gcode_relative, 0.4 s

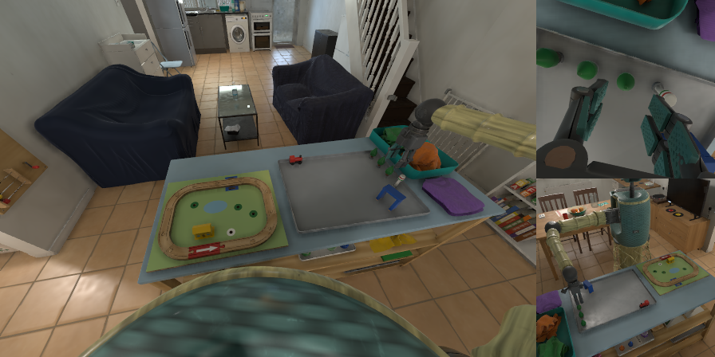R 793 -521 120, 0 1 -100, -97 -24 0, 56. Base. Camera 130 5 661, 68 6 -74, 9 -100 0

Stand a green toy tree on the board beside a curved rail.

G91 G1 X5.9 Y-12.7 Z-13.6
